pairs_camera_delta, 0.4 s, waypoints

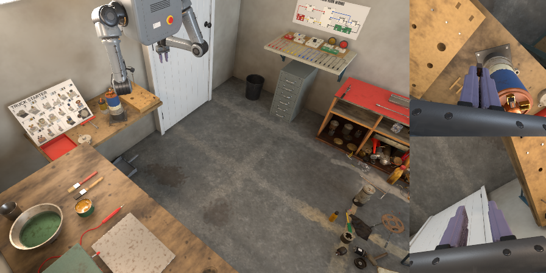R -321 -597 1960, -1 70 72, -87 35 -35, 35. L -577 -359 1783, -1 70 72, -18 70 -69, 7. Base. Camera 1266, 1 -70 -72

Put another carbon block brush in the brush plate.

R: position x=+0 y=+0 z=+0 rotation rx=+0.0 ry=+0.0 rz=+0.0 | L: position x=-86 y=+5 z=-81 rotation rx=+0.0 ry=-14.4 rz=-14.2 grip=-7 | base forward=+0 left=+0 turn_left=+0.0
